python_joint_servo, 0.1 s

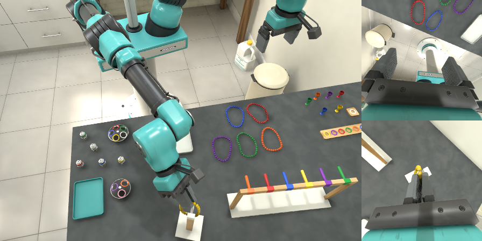R joints -10 68 37 -19 34 -26, 972 -135 1003, 69 19 -70, 53 -79 31, 7. L joints -9 31 74 -20 79 14, 673 292 1157, 0 0 -100, 0 -100 0, 94. Camera 1138 -224 1660, -51 22 -83, 39 92 0
right.servo_j([-0.178, 1.187, 0.642, -0.339, 0.592, -0.462])
right.gripper.move(0.007)
left.servo_j([-0.160, 0.542, 1.297, -0.352, 1.372, 0.241])
left.gripper.move(0.094)

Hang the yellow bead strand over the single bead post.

right.servo_j([-0.161, 1.157, 0.728, -0.349, 0.533, -0.457])
right.gripper.move(0.000)
